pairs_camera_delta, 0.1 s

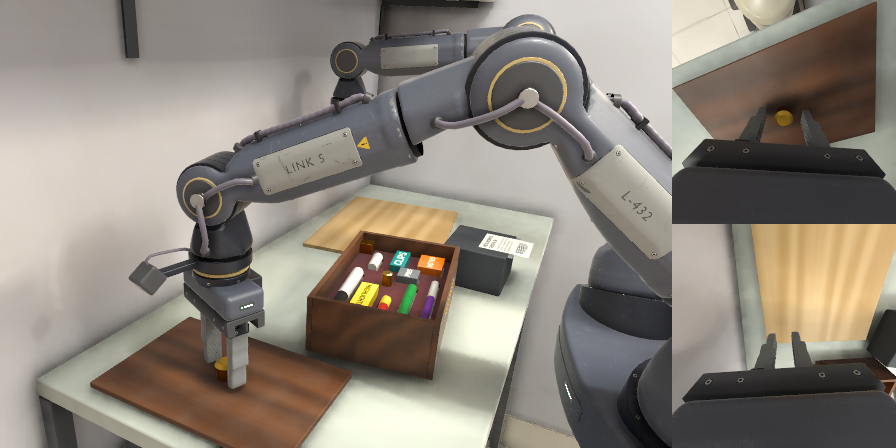R 15 -104 1055, -6 93 35, 95 16 -26, 21. L -136 170 624, -5 93 36, -63 -31 71, 50. Base. Camera 416, 5 -93 -35

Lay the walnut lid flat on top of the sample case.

R: position x=+0 y=+0 z=+0 | L: position x=+0 y=+6 z=+2 rotation rx=+0.2 ry=-0.1 rz=+0.3 grip=-32 | base forward=+0 left=+0 turn_left=+0.0
